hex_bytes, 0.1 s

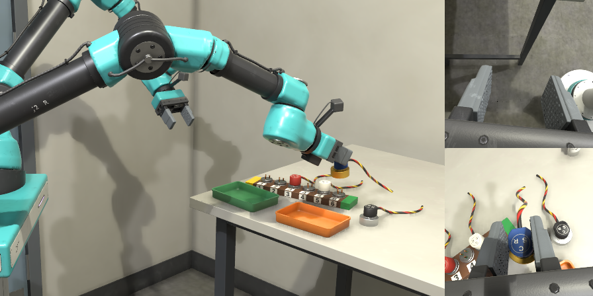R 292 448 1556, 77 45 45, 48 5 -88, 27. L -115 487 2016, 48 64 -60, -79 1 -62, 58. Camera 609, 1 27 96, 100 -2 0

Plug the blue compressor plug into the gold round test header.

7C191D8018247DA7D9FF87FB8067F8800800800624
